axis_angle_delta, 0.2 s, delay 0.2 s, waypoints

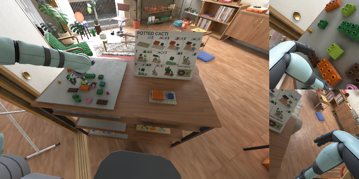R 448 -367 374, -8 3 -100, 90 -42 -8, 81, tips 13 -10 103, 18 89 104, 3 90 105. L 507 403 60, 0 0 -100, -3 -100 0, 81, tips 13 10 104, 20 -89 105, 6 -89 105. Base. Head 7 43. Camera 150 10 495, 62 9 -78, 12 -99 -2

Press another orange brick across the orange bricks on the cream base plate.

right position: 0.0 -0.1 0.0; thumb: 0.0 0.0 0.0
left position: 0.0 0.0 -0.2; rotation: -0.64 0.54 -0.55 0.4; gripper: 7.2; thumb: 0.0 -0.8 0.1; index: 0.0 0.7 0.1; middle: 0.0 0.5 0.0
base: 0.0 0.0 0.0
head: 0.8 -0.1
